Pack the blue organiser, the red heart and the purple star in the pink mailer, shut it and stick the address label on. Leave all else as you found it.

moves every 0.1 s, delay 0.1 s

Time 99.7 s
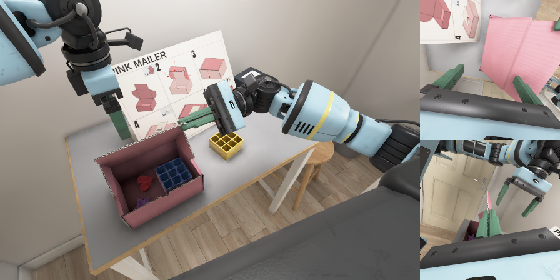C549 R484578324414500448460437566002e596581311 L451580332502600497552497415110e405530271

R504508494518500511500 L509510497499500499500
R504510493521500512500 L509509495497500498500
R504512494524500514500 L509508494496500498500
R503514494526500515500 L508507492496500498500
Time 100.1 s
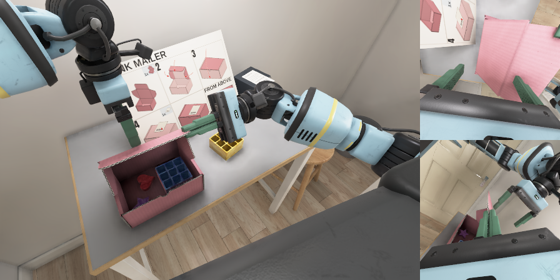C549 R486582321415500448472415545002e597586307 L455584330503600494552493415110e406531272

R503515494527501516500 L507507490496500497500
R502516496527501516500 L508509487496500497500
R502517497528500516500e498512491 L509511485496500497500
R501517498529500516500 L508513487496500497500
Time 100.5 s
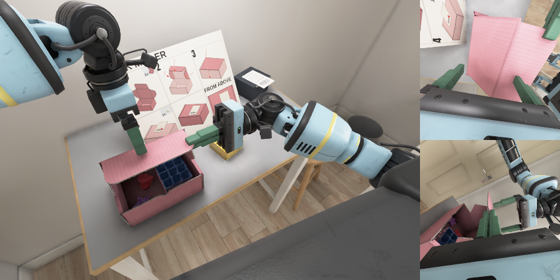C549 R487588319415500448496400507002e597592302 L458587325507599488552486415110e405534271

R500518500529501516500 L506516490495500497500
R499518501527501516500 L506521490495500498500
R499516502526500515500 L506523489496500498500
R499514502524500514500 L505520492
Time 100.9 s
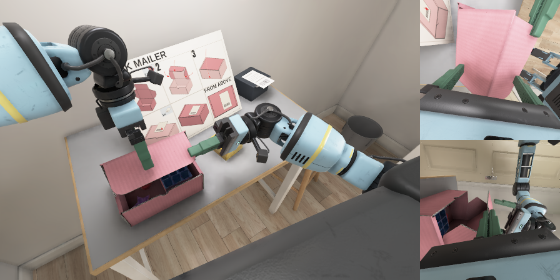C549 R487596319414500448520408467002e593598298 L461596320511598481551478417110e404540272

R498512503522500512500 L502515496499500499500
R498511503519501511500 L500510499
R498508503515501509500 L499507501
R499504502509500505500 L499504501
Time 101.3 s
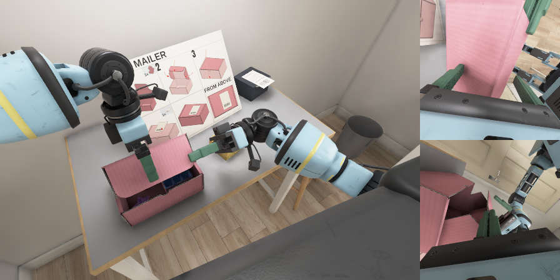C549 R487601320415500448536428441002e590602296 L462601319512597480551477417110e404543272

R499501501
L500501500
hold
L500502500
L499505502498501499500
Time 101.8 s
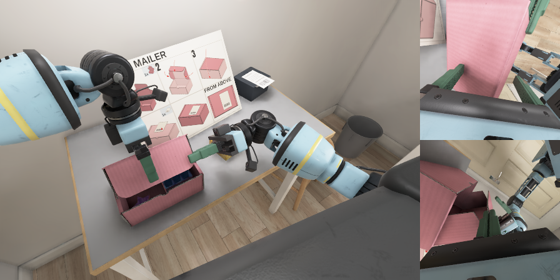C549 R486602320415500448538431438002e589602297 L462602319512597480551477417110e404543272

L497508504497503498490
R500497498 L498508503
R501495497501500500516
hold
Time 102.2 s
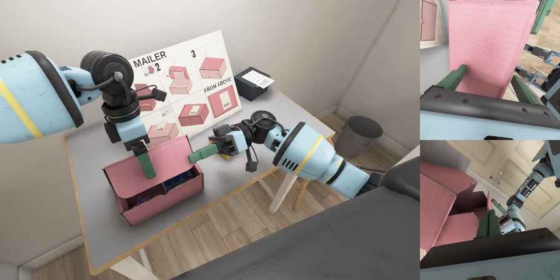C549 R487602320415500448538431438002e590602296 L461603321513597479548475416100e405544272

hold
hold
hold
hold
R502500501
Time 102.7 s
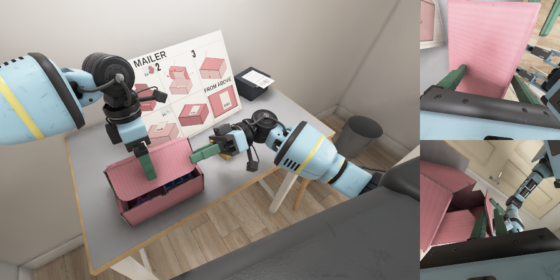C549 R487601319415500448538432437018e590602296 L461604320513597478548475416101e405545272

R509500505
R518500511
R523500514
R523501514 L500503500500500500491
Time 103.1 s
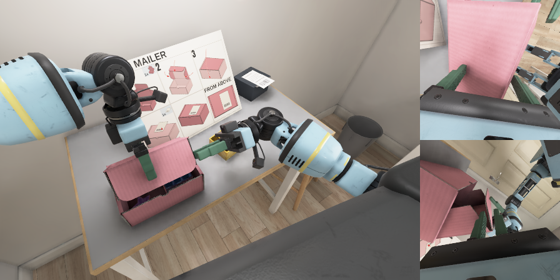C549 R492601323415500448538432437018e592601296 L461604320513597478548475416101e405545272

R519500512 L500505500502500502500
R513500508 L499508501505500503486
R507500504 L499508501507500503500
L500508501506500503494
